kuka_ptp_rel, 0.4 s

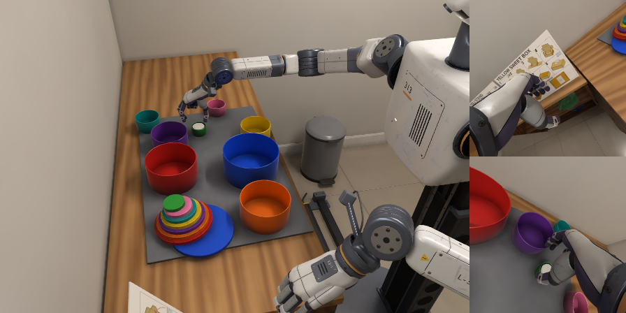R joints 39 58 -34 75 49 -57 25, 629 -521 118, 1 0 -100, 96 -29 1, 64, tips 15 8 125, 24 86 126, 6 86 125, -10 41 66, -21 39 59. L joints 69 79 -63 123 64 -70 46, 500 340 273, 0 0 -100, -100 0 0, 62, tips 15 -8 124, 21 -85 126, 4 -85 125, -12 -87 121, -27 -88 109. Torso joints 768. Base. Camera 689 682 935, -13 -75 -64, -98 18 -1

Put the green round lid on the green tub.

R: PTP_REL {A1 5.14, A2 -8.11, A3 -2.79, A4 5.03, A5 -8.09, A6 -9.93, A7 8.99}
R: GRIP(68.9)
R: SET_thumb({thumb_x -0.1, thumb_y -2.7, thumb_z 0.0})
R: SET_index({index_x -0.2, index_y 1.9, index_z 0.0})
R: SET_middle({middle_x 0.0, middle_y 1.9, middle_z 0.0})
L: PTP_REL {A1 0.00, A2 0.07, A3 0.00, A4 0.07, A5 0.01, A6 0.03, A7 0.02}
L: GRIP(62.2)
